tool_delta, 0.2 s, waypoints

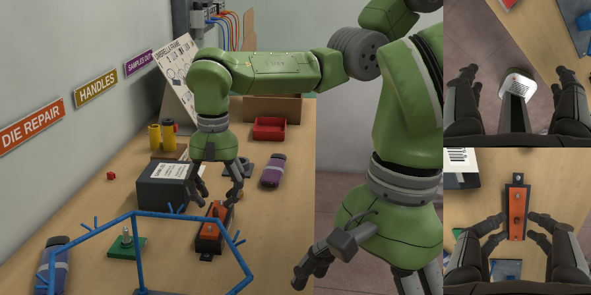R -23 438 755, 0 100 0, 99 0 -14, 35, tips 19 -25 147, 18 25 147, -18 26 147, -18 -26 147. L 141 344 343, -10 100 1, -62 -7 78, 126, tips 18 74 147, 18 -74 147, -18 -74 147, -18 74 147. Base. Camera 522, -1 40 92, 100 3 0

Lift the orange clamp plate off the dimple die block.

R495499534500499507501t500500500i500501500m500501500r500500500 L500500500 B500500500
